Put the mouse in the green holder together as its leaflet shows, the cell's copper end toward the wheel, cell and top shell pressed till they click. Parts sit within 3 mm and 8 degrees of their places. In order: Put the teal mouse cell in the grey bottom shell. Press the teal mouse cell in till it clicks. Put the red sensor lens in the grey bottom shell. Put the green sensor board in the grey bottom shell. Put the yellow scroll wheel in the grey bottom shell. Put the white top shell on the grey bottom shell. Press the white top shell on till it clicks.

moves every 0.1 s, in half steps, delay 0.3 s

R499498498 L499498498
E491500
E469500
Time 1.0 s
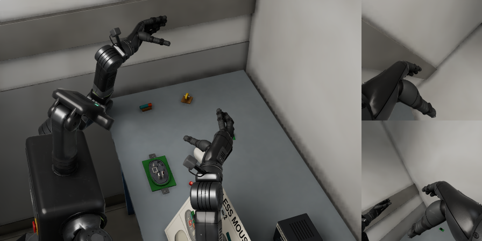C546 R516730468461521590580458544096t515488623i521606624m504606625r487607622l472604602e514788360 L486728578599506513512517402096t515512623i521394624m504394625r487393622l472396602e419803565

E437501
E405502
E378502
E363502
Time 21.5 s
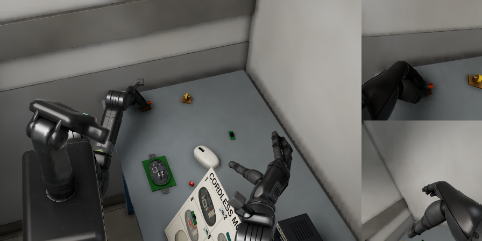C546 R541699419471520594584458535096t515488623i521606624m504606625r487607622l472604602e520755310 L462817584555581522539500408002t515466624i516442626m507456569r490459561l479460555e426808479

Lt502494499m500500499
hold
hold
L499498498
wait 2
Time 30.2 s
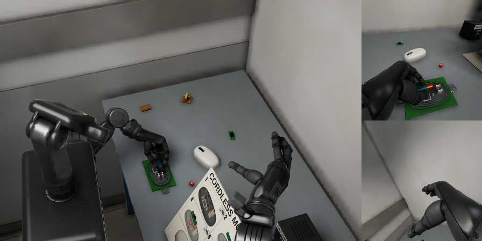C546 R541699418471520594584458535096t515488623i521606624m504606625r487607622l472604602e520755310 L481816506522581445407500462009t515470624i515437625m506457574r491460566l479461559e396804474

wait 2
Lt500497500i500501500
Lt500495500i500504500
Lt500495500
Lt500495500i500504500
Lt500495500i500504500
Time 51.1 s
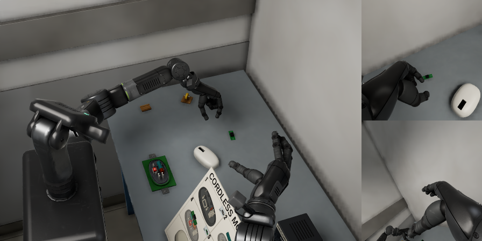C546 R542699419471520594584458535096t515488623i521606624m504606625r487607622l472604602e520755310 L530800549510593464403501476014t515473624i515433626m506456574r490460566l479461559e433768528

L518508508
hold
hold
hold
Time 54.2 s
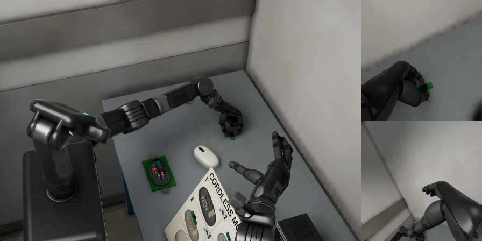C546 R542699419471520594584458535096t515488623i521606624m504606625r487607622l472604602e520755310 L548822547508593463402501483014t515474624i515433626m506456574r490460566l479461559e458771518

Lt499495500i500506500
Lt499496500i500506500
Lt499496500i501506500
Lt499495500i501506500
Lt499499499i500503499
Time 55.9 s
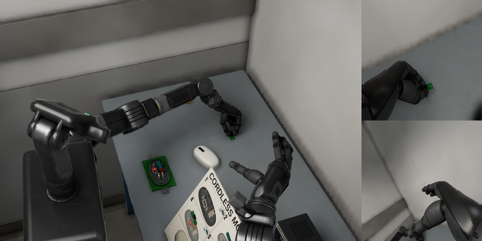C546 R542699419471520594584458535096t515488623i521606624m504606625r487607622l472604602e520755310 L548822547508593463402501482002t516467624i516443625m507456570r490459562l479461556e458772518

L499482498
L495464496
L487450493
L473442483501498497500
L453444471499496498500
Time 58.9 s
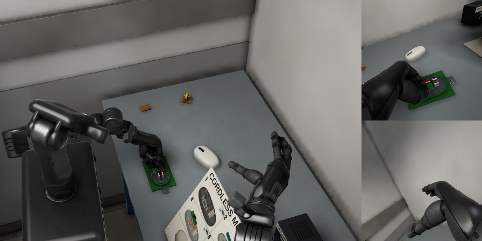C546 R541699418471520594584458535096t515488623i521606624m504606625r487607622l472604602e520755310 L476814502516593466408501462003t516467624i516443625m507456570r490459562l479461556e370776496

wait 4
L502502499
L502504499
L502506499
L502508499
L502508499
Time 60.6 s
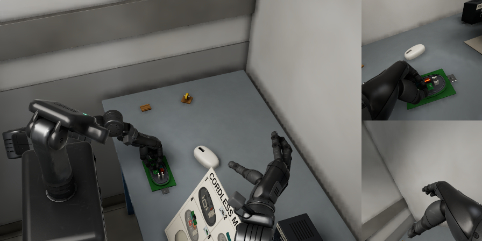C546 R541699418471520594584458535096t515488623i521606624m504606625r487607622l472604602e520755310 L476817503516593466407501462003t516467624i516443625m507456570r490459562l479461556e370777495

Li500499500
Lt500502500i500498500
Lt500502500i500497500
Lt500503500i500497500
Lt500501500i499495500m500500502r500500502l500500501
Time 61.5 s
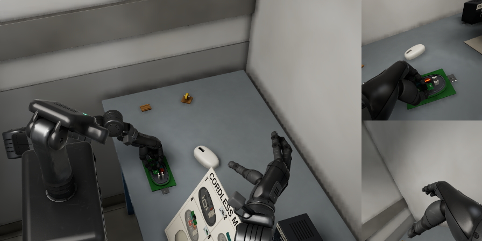C546 R541699418471520594584458535096t515488623i521606624m504606625r487607622l472604602e520755310 L476817503516593466408501462009t515471624i516439626m507456571r490459563l478461557e370777495

L503494501
L503486501
L502476499
L498466505
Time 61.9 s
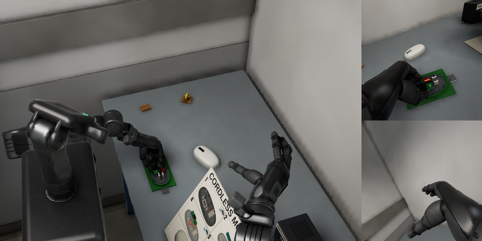C546 R541699418471520594584458535096t515488623i521606624m504606625r487607622l472604602e520755310 L476817503516593466407501462009t516470624i515437625m507456573r490459565l479461559e370777495

L493458517r500500501
L488454532m500500501
L482456546
L481462549
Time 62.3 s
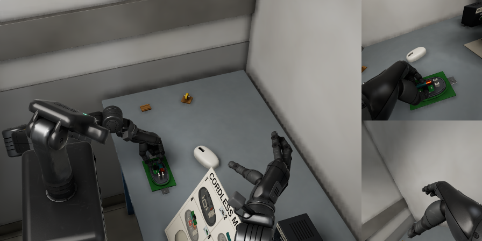C546 R541699418471520594584458535096t515488623i521606624m504606625r487607622l472604602e520755310 L476811504516593466408502462010t516470624i515436625m507456574r490459565l479461559e370776496

L483472541
L492482523
L496490509
L500496500
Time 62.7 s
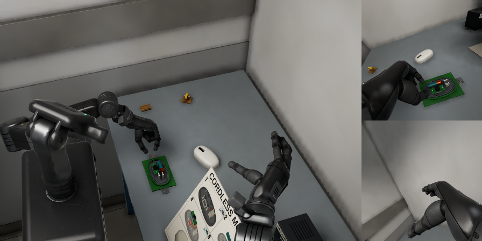C546 R541699419471520594584458535096t515488623i521606624m504606625r487607622l472604602e520755310 L472803513516593466408502462010t516470624i515436625m507456574r490459566l479461559e368771499

hold
hold
L505498504500494500500t500501500
L506494511497488499500
L510490519497478499500
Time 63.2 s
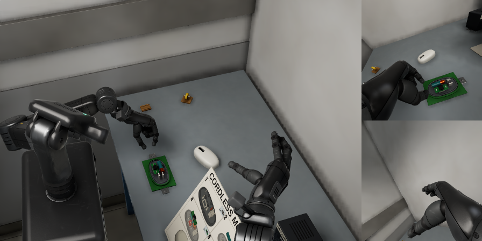C546 R541699418471520594584458535096t515488623i521606624m504606625r487607622l472604602e520755310 L471802514516593466408501462010t516470624i515436625m507456574r490459566l479461559e368770500

L512488527497470499500
L514488531496464497500
L515488533495462496500
L515490533495460496500
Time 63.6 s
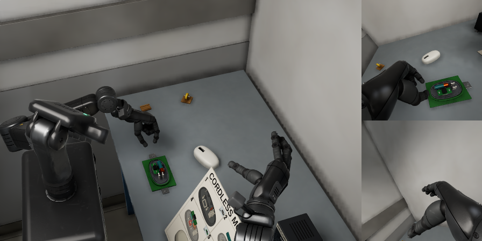C546 R541699419471520594584458535096t515488623i521606624m504606625r487607622l472604602e520755310 L473800518521592467414501449011t515471624i515436625m507456574r490459566l479461559e369772499

L515490533496460497500
L515490533496460497500
L517492532495460496500
L517494532497460495500
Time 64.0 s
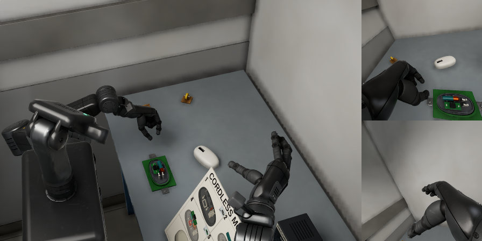C546 R541699419471520594584458535096t515488623i521606624m504606625r487607622l472604602e520755310 L476798526532590471431501428011t515471624i515436625m507456574r490459566l479461559e372776498

L515494533498462496500
L515494533498462496500
L517494532497460495500
L517496532499460494500
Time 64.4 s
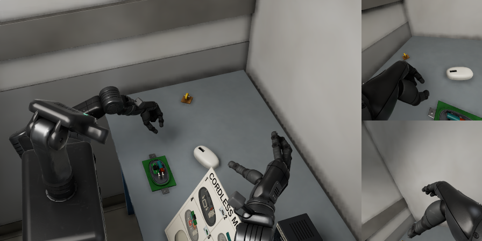C546 R541699419471520594584458535096t515488623i521606624m504606625r487607622l472604602e520755310 L480797533542588479453501412011t515471624i515436625m507456574r490459566l479461559e377781498

L517498532500460496500
L516498530500462496500
L516498530500460496500
L517500532500460496500
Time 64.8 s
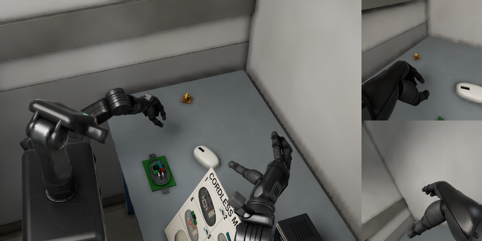C546 R541699419471520594584458535096t515488623i521606624m504606625r487607622l472604602e520755310 L483796540550586490480501402011t515471624i515436625m507456574r490459566l479461559e385787499

L517500532500460496500e548518508
L517502532502460495500e549516507
L517502532502460495500e551518506
L518504529502462495500
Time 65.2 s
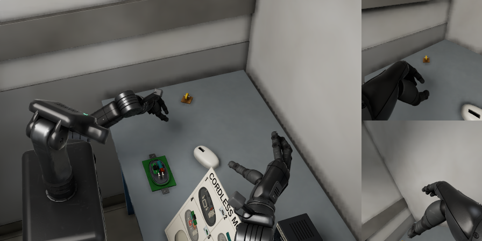C546 R541699419471520594584458535096t515488623i521606624m504606625r487607622l472604602e520755310 L486796546554584503504500400011t515471624i515436625m507456574r490459566l479461559e392791499

L518502529502462495500
L516504530502460495500
L517506532502460495500
L519506531503462496500
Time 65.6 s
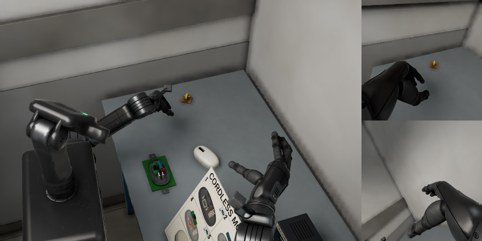C546 R541699419471520594584458535096t515488623i521606624m504606625r487607622l472604602e520755310 L489797553554582518532500405011t515471624i515436625m507456574r490459566l479461559e403795501

L519506531504460495500e562504505
L519508531504460495500
L519508531504460495500
L519508531504462495500
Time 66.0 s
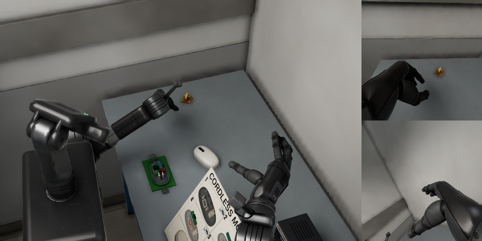C546 R542699419471520594584458535096t515488623i521606624m504606625r487607622l472604602e520755310 L493799562549580536560500420011t515471624i515436625m507456574r490459566l479461559e419798501

L519510531505462497500
L519512531505462497500
L519512531505460497500
L516512530505462497500e566480505
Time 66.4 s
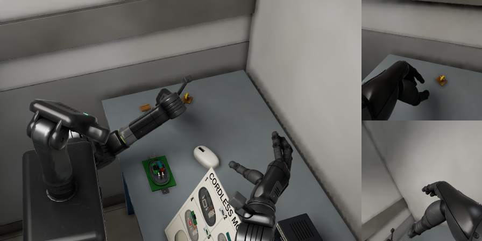C546 R542699419471520594584458535096t515488623i521606624m504606625r487607622l472604602e520755310 L497801569539577551579500439011t515471624i515436625m507456574r490459566l479461559e433798501

L517514527504464498500
L511508521504474498500
L508504511504484498500
L503500505502492499500
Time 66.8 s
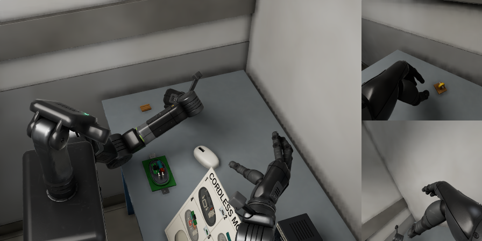C546 R542699419471520594584458535096t515488623i521606624m504606625r487607622l472604602e520755310 L500804575526575561592501460011t515471624i515436625m507456574r490459566l479461559e443795501

hold
hold
hold
hold
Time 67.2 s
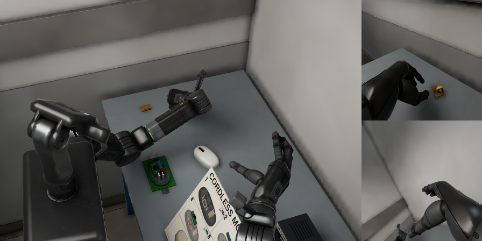C546 R542699419471520594584458535096t515488623i521606624m504606625r487607622l472604602e520755310 L501805578520574565595501470011t515471624i515436625m507456574r490459566l479461559e451792501

hold
L496498500
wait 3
L501500506500498500500
L503504519
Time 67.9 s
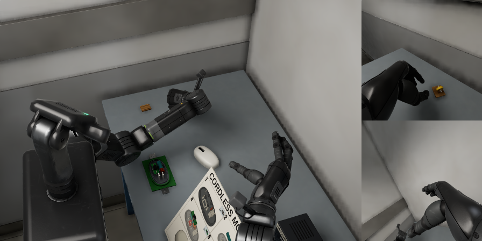C546 R542699419471520594584458535096t515488623i521606624m504606625r487607622l472604602e520755310 L501805578520574564595500470011t515471624i515436625m507456574r490459566l479461559e451792501

L509510538
L512518552499498498500
L513520559499496498500
L514520556
L511520542502498499500
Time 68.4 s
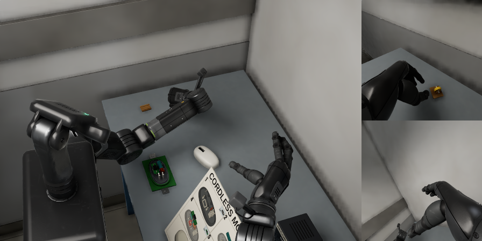C546 R542699419471520594584458535096t515488623i521606624m504606625r487607622l472604602e520755310 L502806582519574565596501471011t515471624i515436625m507456574r490459566l479461559e453790503

L505520527
L501520511
L499518503500500500500
L499516498
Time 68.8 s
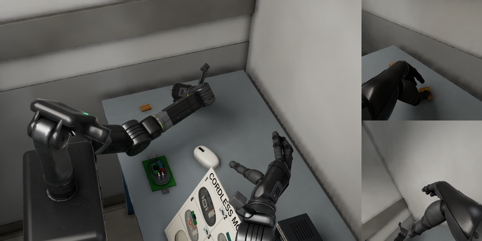C546 R542699419471520594584458535096t515488623i521606624m504606625r487607622l472604602e520755310 L505812594518574565596500473011t515471624i515436625m507456574r490459566l479461559e460783506

L499510498
hold
hold
hold
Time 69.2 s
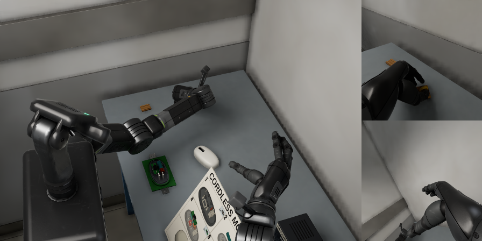C546 R542699419471520594584458535096t515488623i521606624m504606625r487607622l472604602e520755310 L505816595518574565596500473011t515471624i515436625m507456574r490459566l479461559e461783506

hold
Lt500497500i500503500
Lt499495500i500505500
Li500505500
Lt500495500i501505500
Lt500495500i501505500
Li501505500
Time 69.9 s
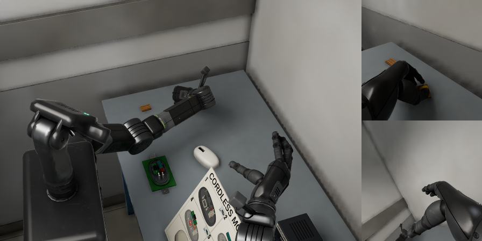C546 R542699419471520594584458535096t515488623i521606624m504606625r487607622l472604602e520755310 L505817595518574565596500473006t515468624i515439626m507456574r490459566l479461559e461783506

Lt500495500i500506500
Lt500497499i500504499
L499498498t501494498i501506497m500500497r500500497l500500498
hold
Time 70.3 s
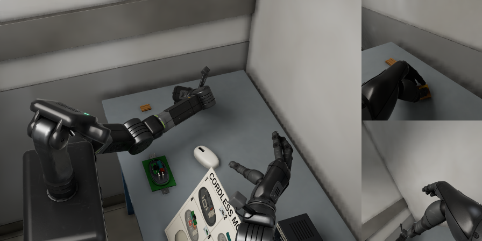C546 R542699419471520594584458535096t515488623i521606624m504606625r487607622l472604602e520755310 L505817595518574565596500473000t515464625i516444626m507456574r490459566l479461559e461783506

Lm500500497r500500497l500500497
Lm500500497r500500497
Lt500494498m500500497l501499498
hold
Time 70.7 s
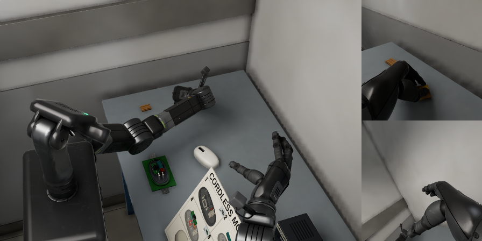C546 R542699419471520594584458535096t515488623i521606624m504606625r487607622l472604602e520755310 L505817595518574565596500473000t515464625i516445626m507456572r490459563l479461557e461782506

Lm500500497r500499498l500499498
hold
L499494498
L499490498
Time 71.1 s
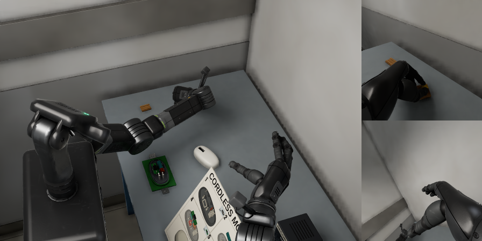C546 R542699419471520594584458535096t515488623i521606624m504606625r487607622l472604602e520755310 L505817595518574565596500473000t515463624i516444625m507456569r490459561l479460555e461783506

L499484498
L497482499
L497484499
L499488498
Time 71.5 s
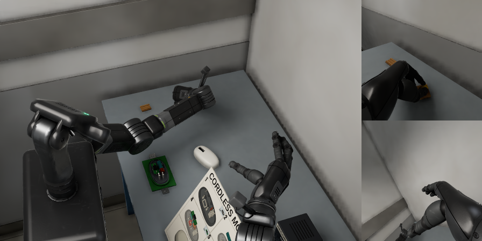C546 R542699419471520594584458535096t515488623i521606624m504606625r487607622l472604602e520755310 L505815595518574565596500473000t515463624i516444625m507456567r490459560l478459554e461782506

hold
hold
hold
L498484496
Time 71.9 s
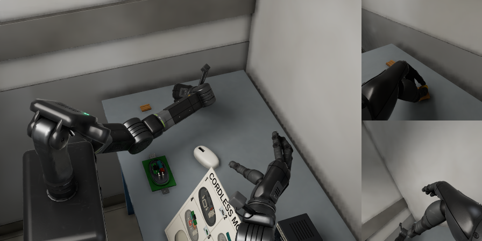C546 R542699419471520594584458535096t515488623i521606624m504606625r487607622l472604602e520755310 L505813595518574565596500473000t515463624i516444625m507456567r490459560l478459554e461782507

L500470496500502500500
L503458489500510500500
L509456479500518500500
L514460467500528500500e462526498
L519468460500534500500e455528497
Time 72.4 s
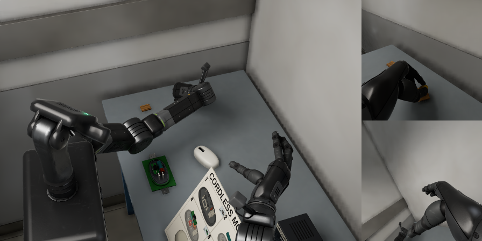C546 R542699419471520594584458535096t515488623i521606624m504606625r487607622l472604602e520755310 L505811595519574565596500473000t515463624i516444625m507456567r490459560l478459554e461782507

L521474455500538500500
L521478455502540499500
L519482456502540499500
L519482456500540500500
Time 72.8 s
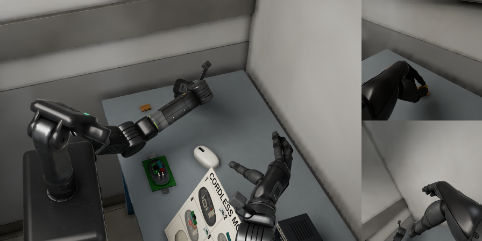C546 R542699419471520594584458535096t515488623i521606624m504606625r487607622l472604602e520755310 L509803588532574559588500453000t515463624i516444625m507456567r490459560l478459554e452788506

L516482455500540500500
L516484453500540500500
L512486455500540500500e452510503
L509488454500540500500e449506507
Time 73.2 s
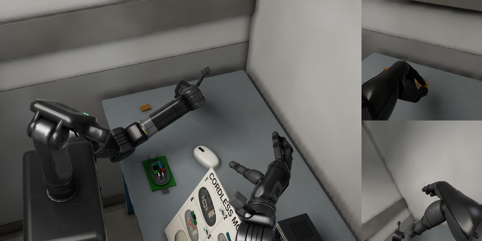C546 R542699419471520594584458535096t515488623i521606624m504606625r487607622l472604602e520755310 L514800580545574550574500433000t515463624i516444625m507456567r490459560l478459554e445792505

L507488453500540500500e448504505
L506490451499540498500e450502504
L502490453499540498500
L498492451500540500500
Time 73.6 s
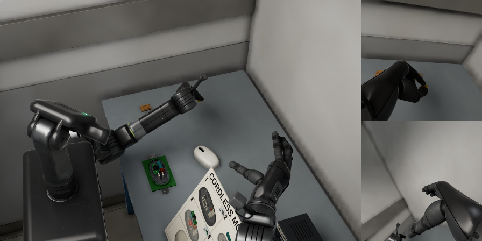C546 R542699419471520594584458535096t515488623i521606624m504606625r487607622l472604602e520755310 L517797570557574536552500415000t515463624i516444625m507456567r490459560l478459554e435794505

L495492448500540500500
L491494450500540500500
L489496449500540500500
L485496447500540500500
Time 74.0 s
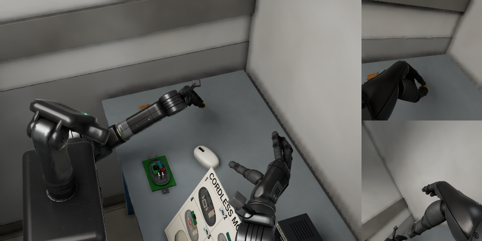C546 R542699419471520594584458535096t515488623i521606624m504606625r487607622l472604602e520755310 L518796558566574516524500403000t515463624i516444625m507456567r490459560l478459554e422794506

L482498446500540500500e435480510
L479500445498540501500
L475500445498540501500
L472502444499540498500
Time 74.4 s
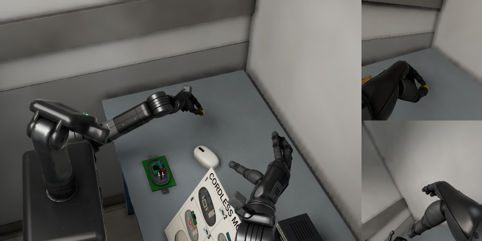C546 R542699419471520594584458535096t515488623i521606624m504606625r487607622l472604602e520755310 L516795548567574500499500400000t515463624i516444625m507456567r490459560l478459554e414793506

L470504444499540498500
L467504443500540500500
L464504442500540500500
L461506441500540500500
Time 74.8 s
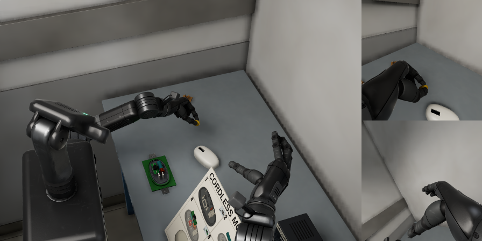C546 R541699419471520594584458535096t515488623i521606624m504606625r487607622l472604602e520755310 L511796535564574478468500405000t515463624i516444625m507456567r490459560l478459554e397787507

L459508440500540500500
L458510439500542500500
L458512439498540501500
L455512438498540501500
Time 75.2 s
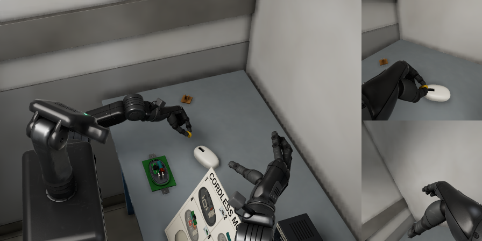C546 R541699419471520594584458535096t515488623i521606624m504606625r487607622l472604602e520755310 L504797524557574463446500416000t515463624i516444625m507456567r490459560l478459554e388782507

L452512437500540500500
L452516437500540500500
L454520441500538500500
L460524447500534500500
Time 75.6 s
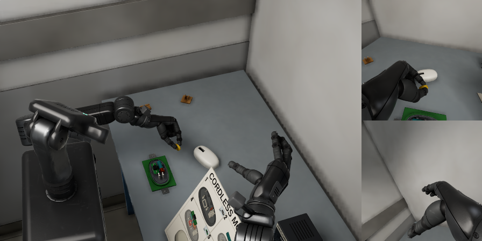C546 R541699419471520594584458535096t515488623i521606624m504606625r487607622l472604602e520755310 L493800509542574447422500437000t515463624i516444625m507456567r490459560l478459554e375771507

L469530460500526500500
L482534476498516501500
L493530488498508501500
L500520496
